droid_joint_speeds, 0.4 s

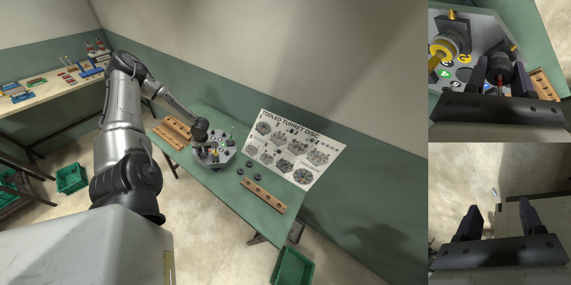R joints 108 89 -90 132 102 -103 6, 322 -411 401, 0 0 -100, 62 -79 0, 61. L joints 28 104 -74 123 74 -46 -76, 232 526 137, 0 0 -100, -97 25 0, 40. Torso joints 433. Base. Head 75 52. Camera 179 73 770, 16 60 -78, 97 -25 0

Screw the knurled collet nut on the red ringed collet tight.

[0.00, 0.00, 0.00, 0.00, 0.00, 0.00, 0.00, 0.36, 0.02, 0.00, -0.02, 0.00, 0.00, 0.00, 0.52, 0.43, 0.000, 0.000, 0.000, 0.000, 0.00, 0.00]
